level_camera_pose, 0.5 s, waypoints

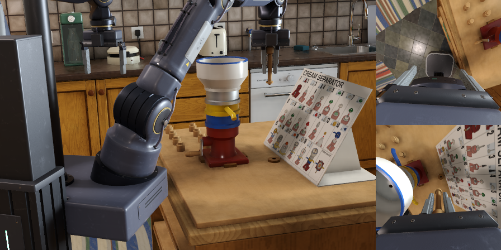R 243 236 1514, 0 100 0, 100 0 -4, 22. L -263 221 1522, 0 100 0, 95 0 -30, 110. Base. Camera 1328, -1 26 97, 100 4 0
R561559629500600500600500496022 L434555631500600500595500470110 B500500500

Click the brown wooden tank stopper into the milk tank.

R541534633500600500600500496000
